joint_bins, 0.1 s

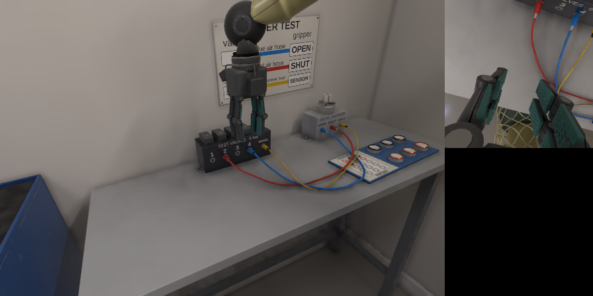R joints 152 8 27 97 -21 -62 53, 726 -59 1085, 1 0 -100, -38 -93 -1, 44. Torso joints 516. Base. Camera 378 364 1311, 65 -62 -45, -71 -70 -8

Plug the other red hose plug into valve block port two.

128 128 128 128 128 128 128 101 128 128 128 128
